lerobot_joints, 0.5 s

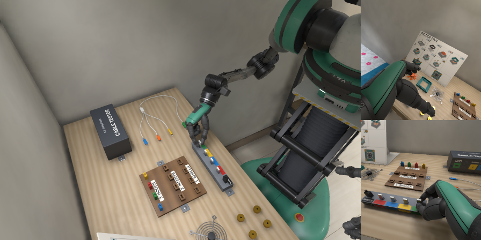R joints -9 23 8 127 36 -60 37, 456 -223 36, 20 55 -81, 95 -31 2, 0, tips 17 46 121, 15 62 126, 6 45 63, -11 43 56, -22 42 51. L joints 21 33 6 143 37 -90 85, 471 193 284, 45 -66 -60, -81 -59 4, 96, tips 15 12 123, 21 -106 124, 4 -106 125, -13 -107 122, -28 -104 102. Torso joints 241. Base. Camera 847 171 737, -42 -55 -73, -78 63 -2
{"right_j1.pos": -9.3, "right_j2.pos": 23.4, "right_j3.pos": 8.2, "right_j4.pos": 126.7, "right_j5.pos": 36.2, "right_j6.pos": -60.2, "right_j7.pos": 37.4, "right_grip.pos": 0, "right_thumb_x.pos": 17.0, "right_thumb_y.pos": 45.5, "right_thumb_z.pos": 121.0, "right_index_x.pos": 15.4, "right_index_y.pos": 62.0, "right_index_z.pos": 125.7, "right_middle_x.pos": 6.1, "right_middle_y.pos": 44.5, "right_middle_z.pos": 63.1, "right_ring_x.pos": -10.6, "right_ring_y.pos": 43.0, "right_ring_z.pos": 56.0, "right_little_x.pos": -21.9, "right_little_y.pos": 42.1, "right_little_z.pos": 51.0, "left_j1.pos": 20.8, "left_j2.pos": 33.1, "left_j3.pos": 6.0, "left_j4.pos": 143.4, "left_j5.pos": 36.5, "left_j6.pos": -89.9, "left_j7.pos": 85.0, "left_grip.pos": 100, "left_thumb_x.pos": 15.0, "left_thumb_y.pos": 12.0, "left_thumb_z.pos": 123.1, "left_index_x.pos": 21.1, "left_index_y.pos": -105.6, "left_index_z.pos": 124.2, "left_middle_x.pos": 4.0, "left_middle_y.pos": -106.2, "left_middle_z.pos": 125.3, "left_ring_x.pos": -12.6, "left_ring_y.pos": -106.9, "left_ring_z.pos": 121.5, "left_little_x.pos": -28.1, "left_little_y.pos": -104.4, "left_little_z.pos": 102.2, "t1.pos": 241.1, "forward.pos": 0.0, "left.pos": 0.0, "turn_left.pos": 0.0}

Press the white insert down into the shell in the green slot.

{"right_j1.pos": -3.4, "right_j2.pos": 25.9, "right_j3.pos": 1.0, "right_j4.pos": 127.8, "right_j5.pos": 26.6, "right_j6.pos": -69.1, "right_j7.pos": 39.5, "right_grip.pos": 37, "right_thumb_x.pos": 15.0, "right_thumb_y.pos": 10.7, "right_thumb_z.pos": 124.8, "right_index_x.pos": 15.5, "right_index_y.pos": 85.3, "right_index_z.pos": 125.6, "right_middle_x.pos": 6.2, "right_middle_y.pos": 43.4, "right_middle_z.pos": 71.9, "right_ring_x.pos": -10.5, "right_ring_y.pos": 40.4, "right_ring_z.pos": 62.7, "right_little_x.pos": -21.7, "right_little_y.pos": 40.6, "right_little_z.pos": 56.7, "left_j1.pos": 20.7, "left_j2.pos": 33.1, "left_j3.pos": 6.0, "left_j4.pos": 143.4, "left_j5.pos": 36.5, "left_j6.pos": -89.8, "left_j7.pos": 85.0, "left_grip.pos": 100, "left_thumb_x.pos": 15.0, "left_thumb_y.pos": 12.0, "left_thumb_z.pos": 123.1, "left_index_x.pos": 21.1, "left_index_y.pos": -105.6, "left_index_z.pos": 124.2, "left_middle_x.pos": 4.0, "left_middle_y.pos": -106.2, "left_middle_z.pos": 125.3, "left_ring_x.pos": -12.6, "left_ring_y.pos": -106.9, "left_ring_z.pos": 121.5, "left_little_x.pos": -28.1, "left_little_y.pos": -104.4, "left_little_z.pos": 102.2, "t1.pos": 241.3, "forward.pos": 0.1, "left.pos": -0.1, "turn_left.pos": 0.0}
